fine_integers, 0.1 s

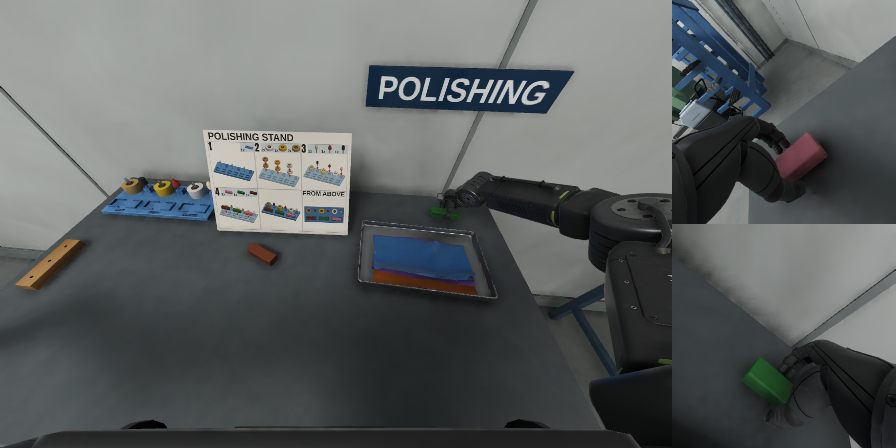R 669 -368 21, 0 0 -100, 97 -22 0, 45, tips 12 10 104, 20 68 105, 5 68 105, -9 34 55, -18 33 50. L 223 811 21, 0 0 -100, 4 -100 0, 44, tips 13 -11 104, 20 -68 105, 5 -68 105, -8 -34 56, -18 -33 50. Base. Head 0 48. Camera 132 1 558, 67 0 -74, 0 -100 0
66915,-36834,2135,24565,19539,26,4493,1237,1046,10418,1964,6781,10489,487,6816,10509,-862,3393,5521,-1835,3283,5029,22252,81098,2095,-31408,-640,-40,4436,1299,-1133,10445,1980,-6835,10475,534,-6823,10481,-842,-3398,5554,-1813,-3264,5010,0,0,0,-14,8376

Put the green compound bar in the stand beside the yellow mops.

66920,-36836,2140,24568,19540,28,2289,1235,2230,10419,1965,5604,10490,487,5586,10508,-867,3368,5519,-1813,3284,5042,22254,81094,2101,-31408,-639,-39,2200,1297,-2365,10446,1981,-5650,10477,535,-5683,10481,-848,-3411,5502,-1791,-3258,5011,-6,-16,-1,-19,8375
